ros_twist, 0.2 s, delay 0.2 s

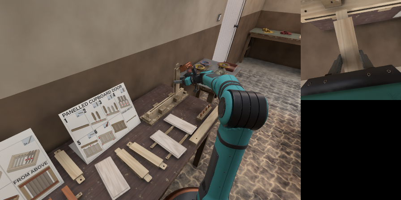R 579 -544 219, 91 1 -41, -4 100 -5, 50. Base. Camera 97 402 774, 50 -65 -58, -78 -62 3

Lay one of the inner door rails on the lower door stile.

twist: {linear: {x: 0.014, y: 0.001, z: -0.018}, angular: {x: 0.00, y: 0.00, z: 0.00}}
gripper: {position: 0.038}
cmd_vel: {linear: {x: 0.000, y: 0.000}, angular: {z: 0.00}}
